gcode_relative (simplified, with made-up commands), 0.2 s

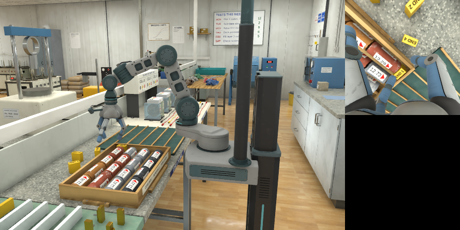R 550 35 110, 3 1 -100, -2 -100 -1, 160, tips 0 -126 136, 40 0 160, 0 128 134, -37 0 159. Base. Camera -46 1262 537, 22 -94 -24, -97 -23 -1

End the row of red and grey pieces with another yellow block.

G91 G1 X40.4 Y25.9 Z1.2 A-0.1 B1.2 C-0.8 S160.4
M100 (index) -2.9 0.0 -1.0
